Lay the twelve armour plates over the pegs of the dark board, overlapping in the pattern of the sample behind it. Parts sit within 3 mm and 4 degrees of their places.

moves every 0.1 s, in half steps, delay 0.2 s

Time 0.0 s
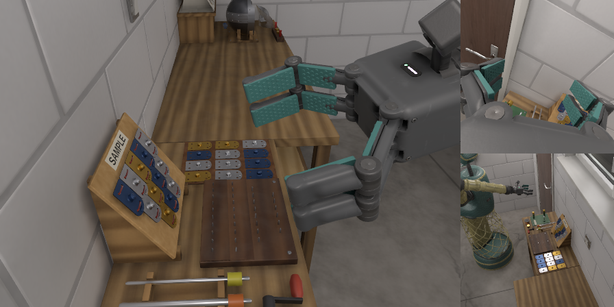C535 R505539309405527485481487597112e649460368

hold
B505500502
B516500506
B531500512
B544501518
B552501521
R496502499 B555501521
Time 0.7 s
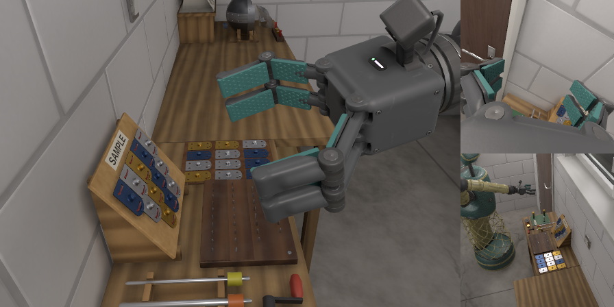C535 R496539312405527483479487597112e641460373

B552501520
B544501517
B531500511
B516500505
hold
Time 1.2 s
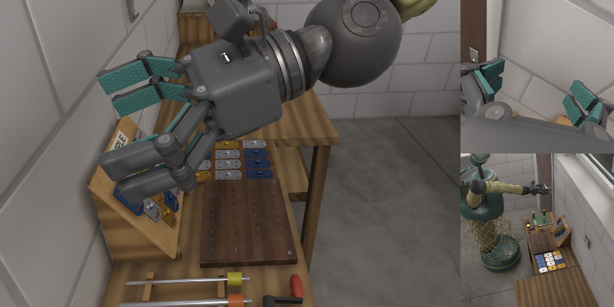C535 R469540317407527476472487595112e609460389

hold
hold
hold
hold
hold
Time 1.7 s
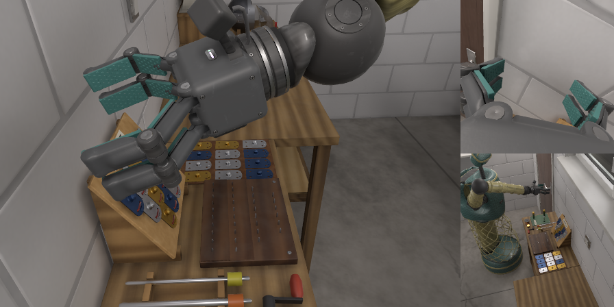C535 R467539318407527476471487595112e605460391

hold
hold
R501506511500500500460
R504512526500500500460
R509520547500500500460
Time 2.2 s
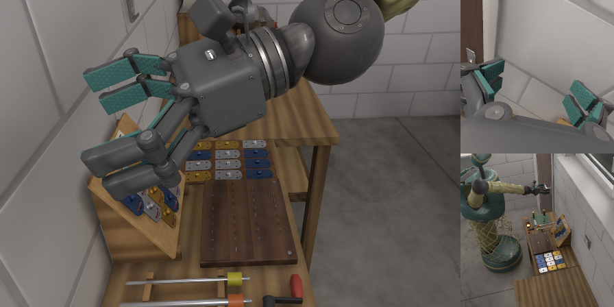C535 R468539318407527476471487595112e605460391

R509528566500500500468
R512536583
R515542595e548568569
R516544599e553572566
R515546601e556576563
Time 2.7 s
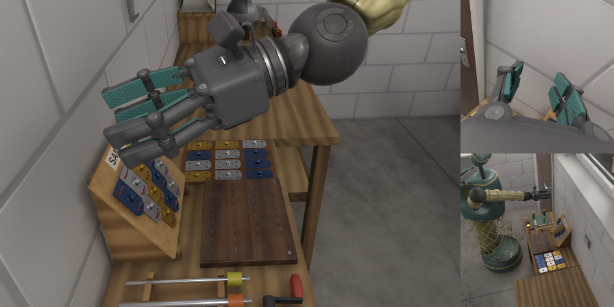C535 R470547334407527476471487595060e612470403

R515546601
R515544601501502498500
R513544600497508495500
R512544598499512491500
R513544596497516489500
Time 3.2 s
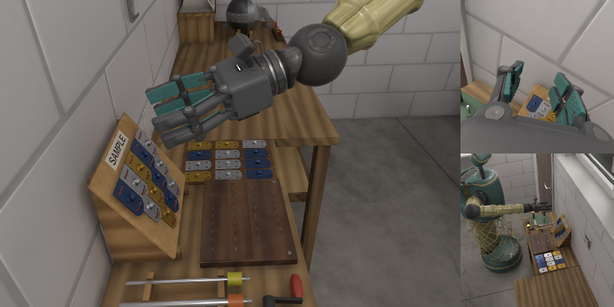C535 R475559361407528476472488595060e627491419

R511540595496518486500e520488496
R512542598496520484500e510476488
R510544599496520484500e501468484
R510544599496522484500
R510544599497524482500
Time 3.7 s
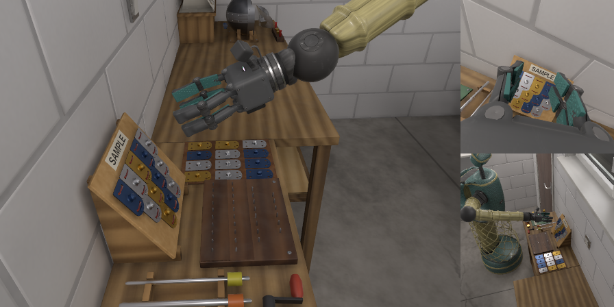C535 R478571388408538489486494599060e634493421

R510542597495524482500
R510542599495524482500
R509542601497524482500
R510544599497524482500
R510544599495524482500
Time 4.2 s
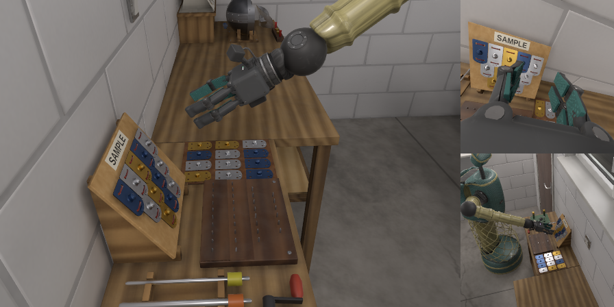C535 R482583415414551505506499600060e631486416

R510544599495524482500
R511546600497522482500
R510548597498520485500
R510552597498518487500
R511556595497516489500
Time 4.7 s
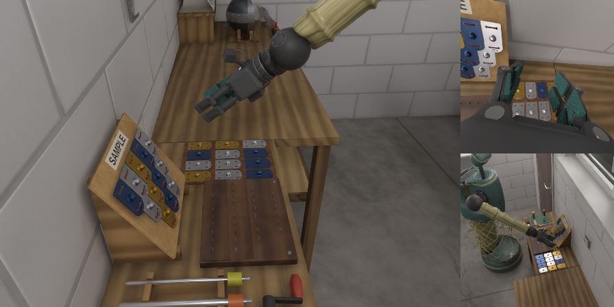C535 R485595442425564519525501597060e619480411

R512564591499514491500
R510566583500510494500
R508568563
R506562542
R504548520
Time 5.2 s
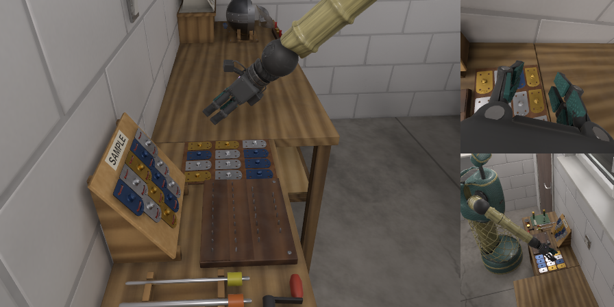C535 R488611466434570525536501593060e609488414

R501534504
R499520498
R499510498
R501504498
R501502498
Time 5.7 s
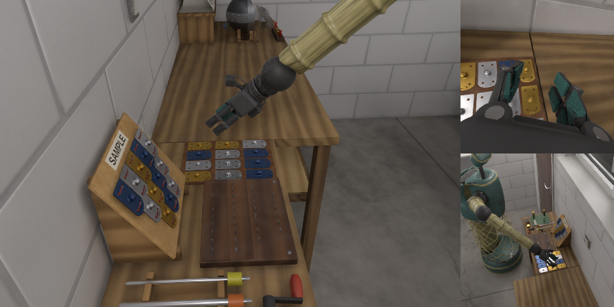C535 R489622470434570526536500593060e608499419

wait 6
R499498498
hold
hold
hold
R506510500500500500480
R511524499
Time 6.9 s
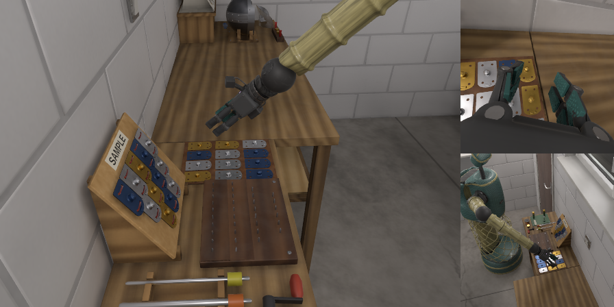C535 R489623470434570526536500593060e608500420

R513532500
R513532500
R509526499
R507518498
R504518499
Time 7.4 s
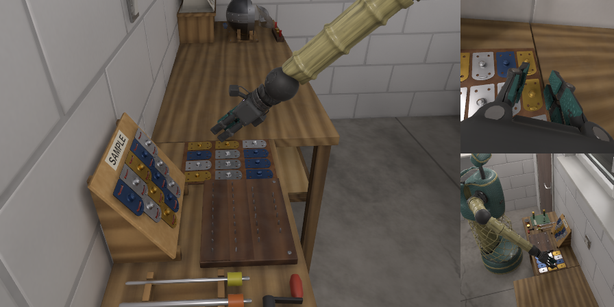C535 R492629470434570526536500593040e610505422

R502520499
R499514498
R499506498
R499502498
hold
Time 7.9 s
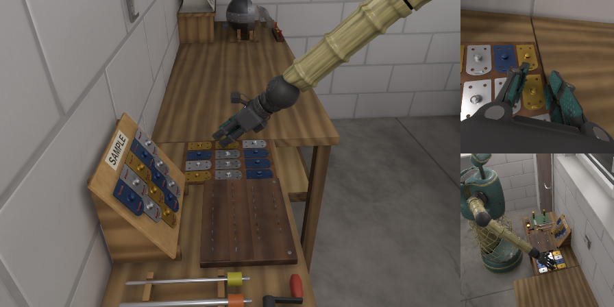C535 R492634470434570526536500593040e611509424

hold
R500500500500502500460
hold
hold
hold
hold
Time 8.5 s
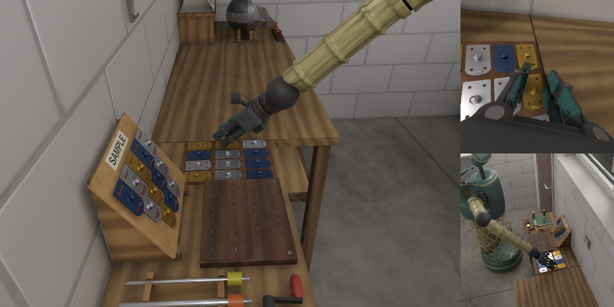C535 R492634470434570526537500593024e611509424

hold
R501496498
R501484498
R501470498
R500450492
R504436480501498498500
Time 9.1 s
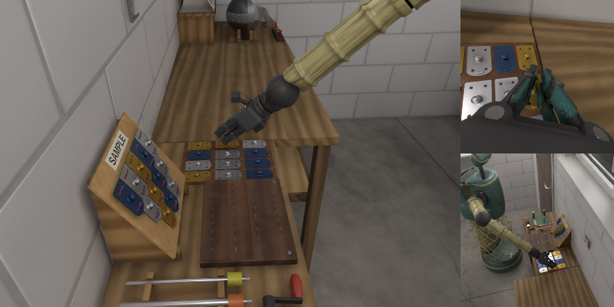C535 R492632470434570526537501593012e611508424

R512442447e503428470
R521460417e507432471
R525482397e508446475
R524494392e508460480
R527502391500498500500e507470483
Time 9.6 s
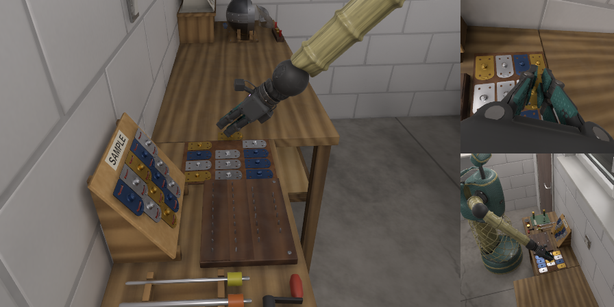C535 R495620457434570526537500593012e613493418

R527502391e503470482
R527500391e499472483
R525500391498498499500e496474484
R524500392e494478486
R527502391500498500500e490480484
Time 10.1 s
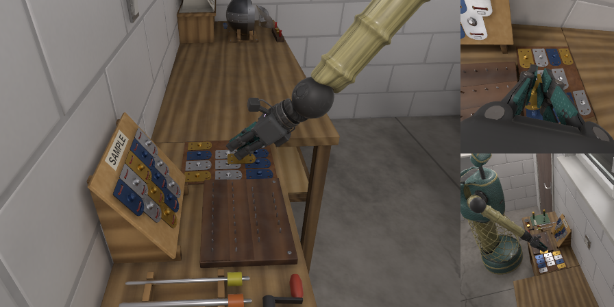C535 R503620428434570526536500593012e614484413

R526500393500498500500e486482483
R526500393e482486484
R526500393e476488484
R526502395e471492487
R522506408500498500500e467498490
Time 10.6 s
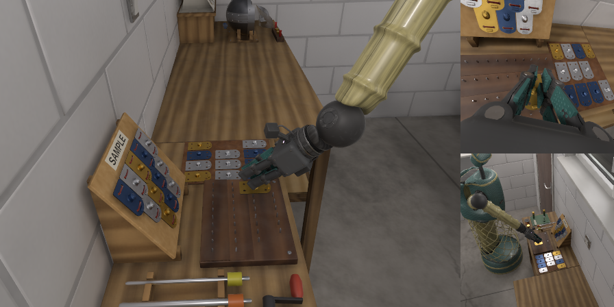C535 R510620400433570525535500594012e611479409

R518512428e468506495
R510520455
R504524478
R502520494
R500512500
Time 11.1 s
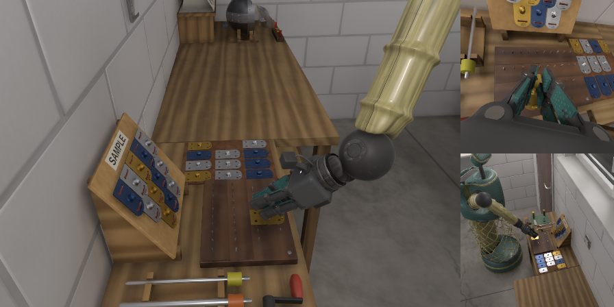C535 R514623381433570525534500594012e603479406

hold
hold
R500500500
hold
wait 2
R504504501
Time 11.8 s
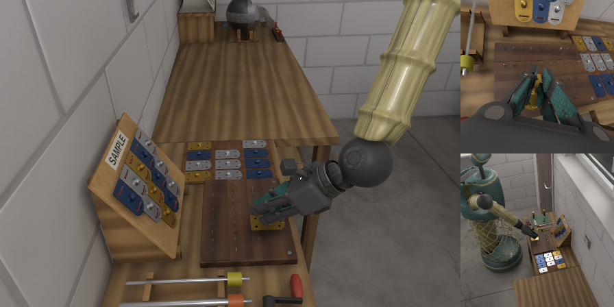C535 R514625381433570524534500594012e601483408

R507510504
R505510504
R502506501
R499506498
R499510498
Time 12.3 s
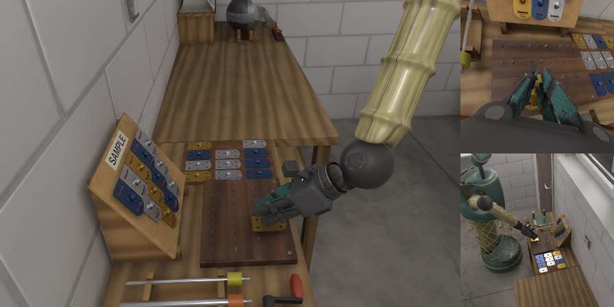C535 R515627381433570524534500594012e602484410

R500512500
R500512500
R500508500
R501506498
hold
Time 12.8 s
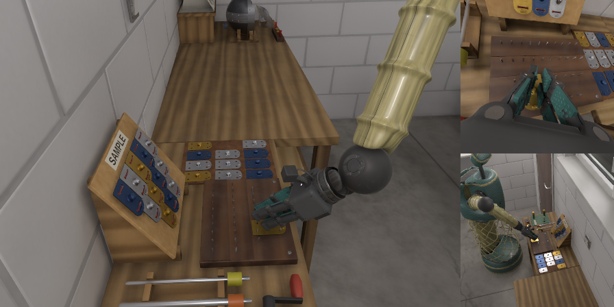C535 R515630381433570524534500594012e601487411

hold
hold
R500500500500500500517
hold
hold
hold
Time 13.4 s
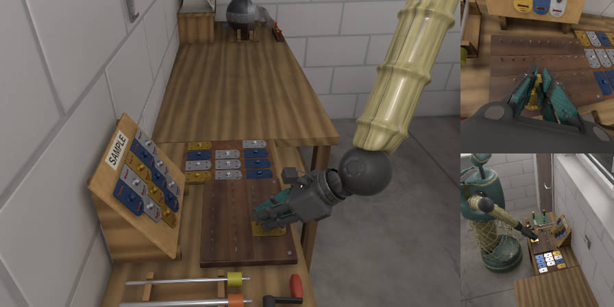C535 R515630381433570524534500594013e601488411

R500494500
R500482500
R500470508e513466483
R499460523e527458481
R496464547501500498500e541464489
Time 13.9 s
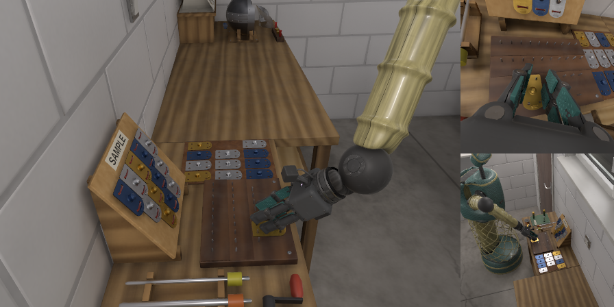C535 R515629381433570524534500594029e602487411

R496478574499502498500e546480501
R495492593e545492510
R496498597499502498500e541500510
R496498595e534504510
R496498595501502498500e528504511
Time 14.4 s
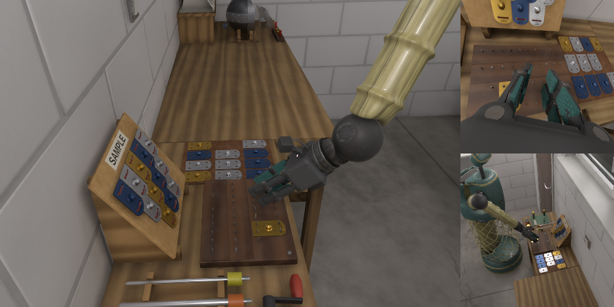C535 R515622396434571524535500594029e612480409

R496500595501502498500
R496502595501502498500
R497506587501502498500
R497516570
R497524543
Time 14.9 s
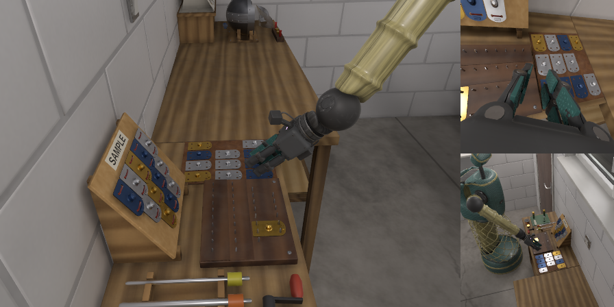C535 R514622422435572525536500593029e620482413

R499526518
R501520504
R501514498
R499506498
R498504499
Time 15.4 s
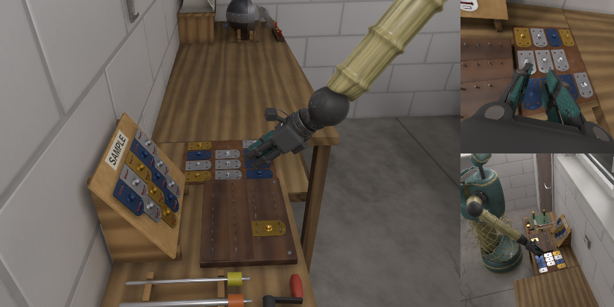C535 R513628433436573525536500593029e621489417

hold
hold
R501498498
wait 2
R502506499
R504514499
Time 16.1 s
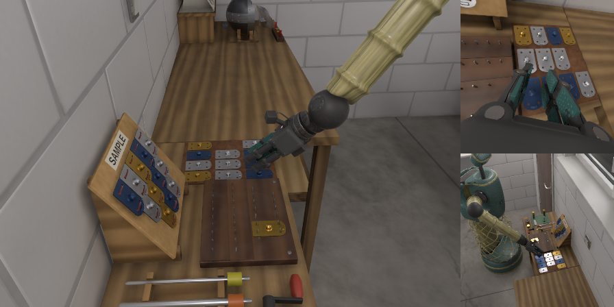C535 R513629433436573525537500593029e621490418

R504520499
R501518498
R499512498
R500508500
hold
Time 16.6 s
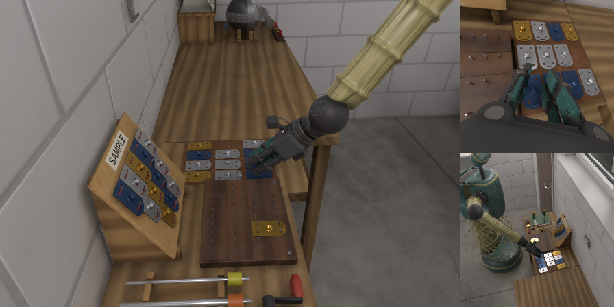C535 R514633433436573525537500593029e621493419

hold
hold
hold
R499498498500500500471
hold
hold
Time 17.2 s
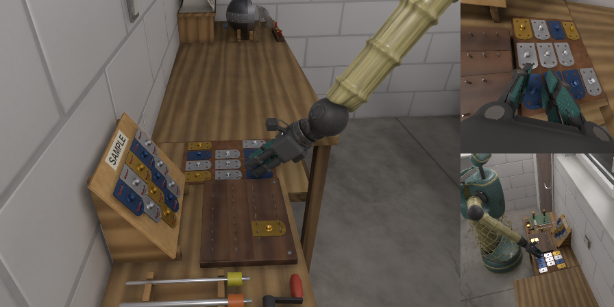C535 R514634433436573525537500593029e621494420

R500500500
hold
hold
R501494498
R501482498e495480488
R499464496e498464480
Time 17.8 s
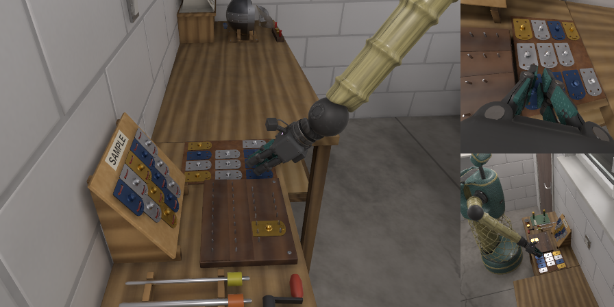C535 R514634433436573525537500593012e621494420

R499446489
R500442466
R500454437500498500500
R501472413
R501490402500496500500e470472474
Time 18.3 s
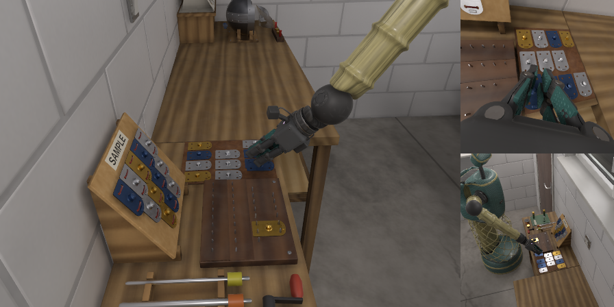C535 R514624430436573525536500593012e622485415

R502498398e463480478
R502502398e463486483
R503504409500498500500
R502510423
R502516446
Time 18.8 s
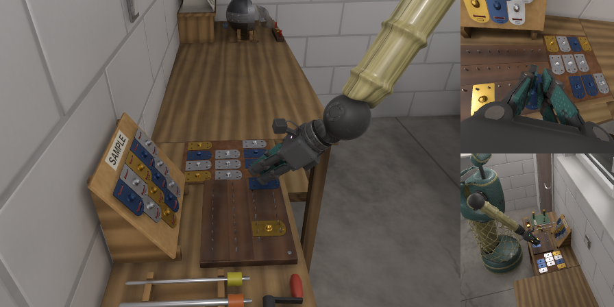C535 R515621405435572524535500594012e614477408

R500522473
R499520489
R499514498
R500508500
hold
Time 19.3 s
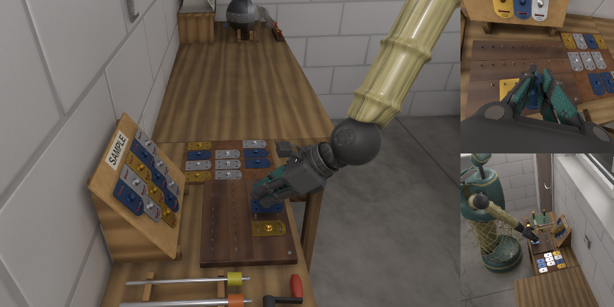C535 R515625393435572524534500594012e608481409

hold
hold
R501504498
R499508498500498500500
R499510498
R500512500
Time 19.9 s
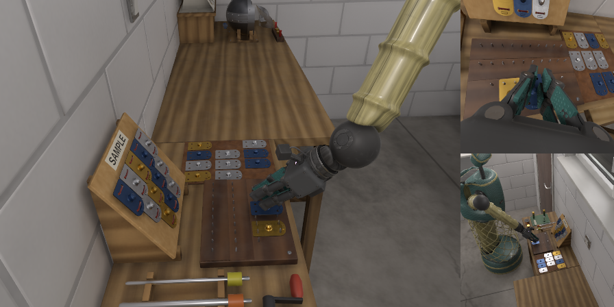C535 R515626393435572523534500594012e608482410

R500512500
R500512500
R500510500
R500506500
R501502498
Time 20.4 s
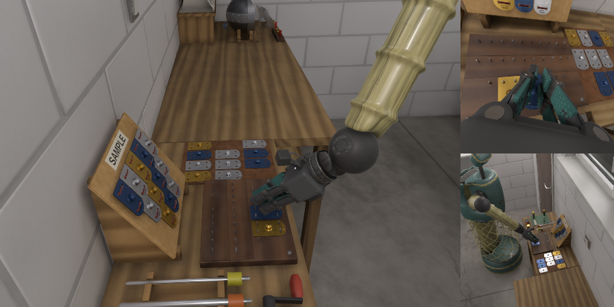C535 R515630392435572523533500594012e607486412

hold
hold
hold
R500502500501500498517
hold
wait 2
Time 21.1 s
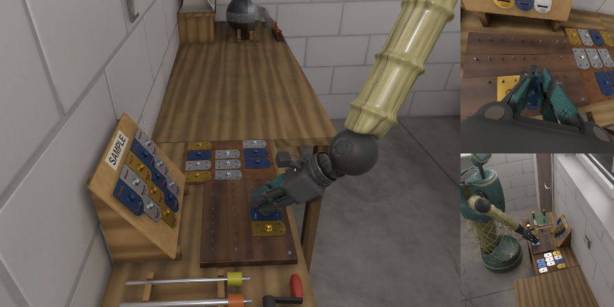C535 R515630392435572523533500594012e606486412

R501492498e499492496
R499480498e503480489
R493470508e509472484
R486462525e515466484
R473466548499502502500e514474488
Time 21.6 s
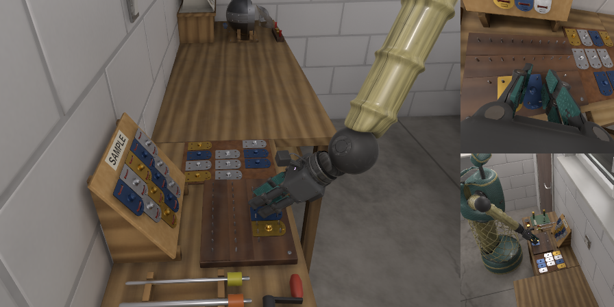C535 R515629392435573523533499594029e606484411

R459480571e506492495
R453492586e499506504
R452496590e495514509
R452500590501502502500e491520510
R452500590e486524510
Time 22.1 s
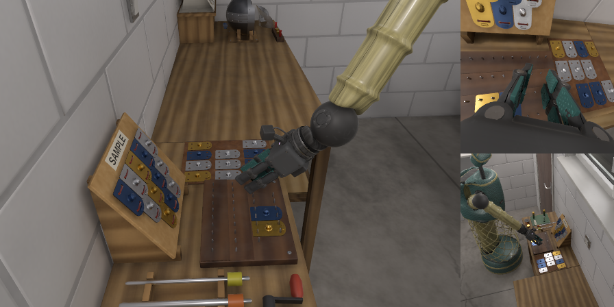C535 R507623407435572523534500594029e608480409

R455504580e486526512
R463512566502502501500
R476522543
R487526521
R496524505
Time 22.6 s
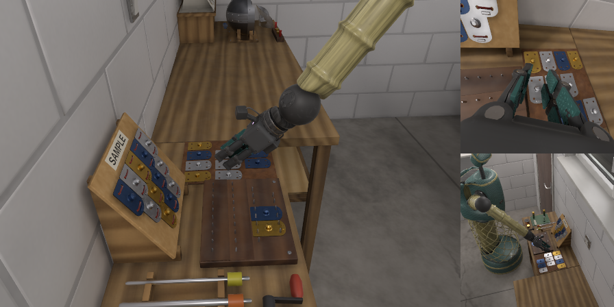C535 R495624429435572524535500594029e605486412

R500514500
R501508498
hold
hold
R501500498
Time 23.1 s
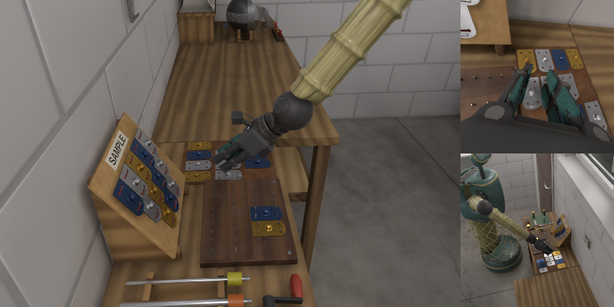C535 R493629432434571525535500594029e604491414

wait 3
R501508498
R501516498
R500520500
R500518500
R501514498500498500500
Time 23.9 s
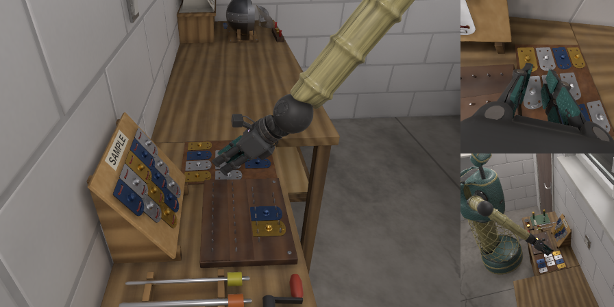C535 R493631432435571525535499594029e603493415

R501508498
hold
R500500500
hold
hold
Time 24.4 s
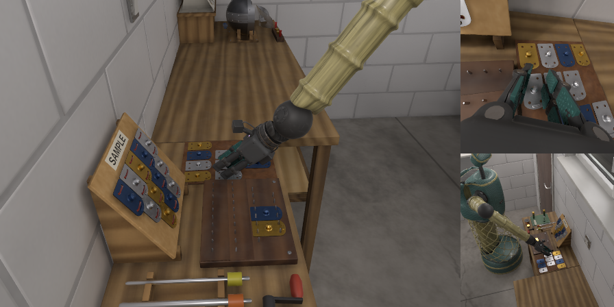C535 R494634432434571524534500594029e603496417

R500500500500500500471
hold
hold
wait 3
R499492498
R499478498
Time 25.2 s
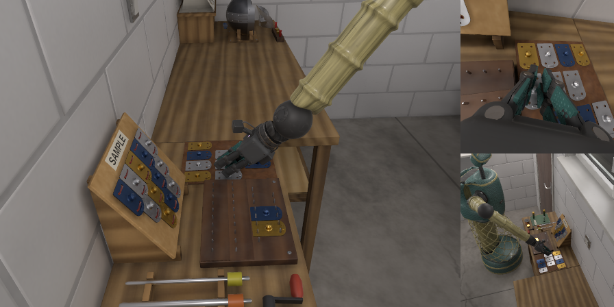C535 R494634432434571524534500594012e604496417

R504460495
R510442486
R525442466e521442473
R546458439e530448478
R561480416500498500500e536462486
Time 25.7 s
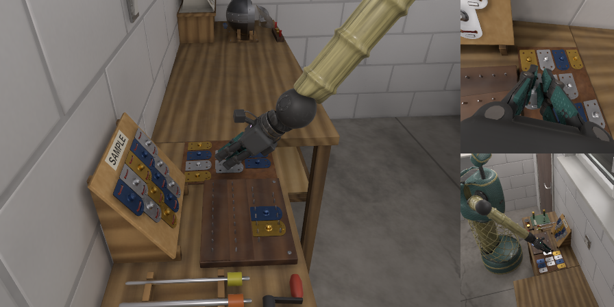C535 R495625430434571524534500594012e606490414

R567492410e535474494
R563502417e530486499
R551508428e520496502
R537516448e508508507
R519522472e501516511
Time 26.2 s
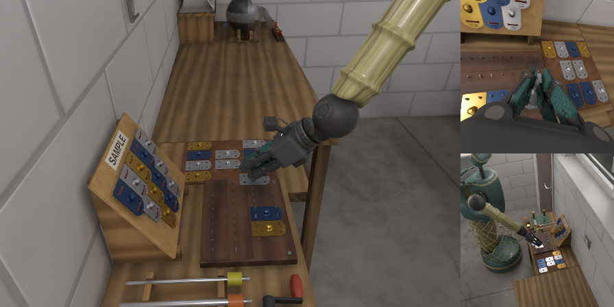C535 R511621409434571524534500594012e614481411

R507524490e497520511
R501518496e495516509
R501508498500498500500e498508506
R501504498
hold
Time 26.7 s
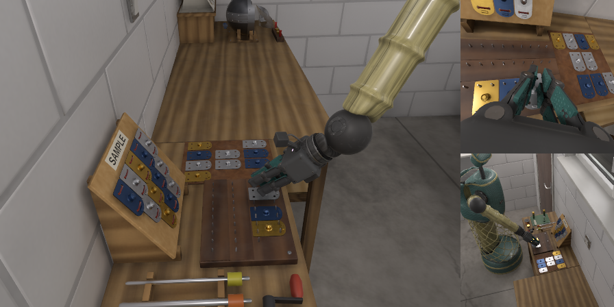C535 R515626404434571524533500594012e615484413

hold
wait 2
R500502500
R500504500
R500508500
R498512499
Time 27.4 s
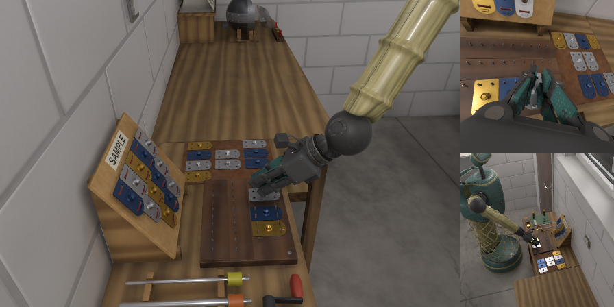C535 R515627404434571523533500594012e615485413

R498512499
R500512500
R501510498
R501506498
R500502500
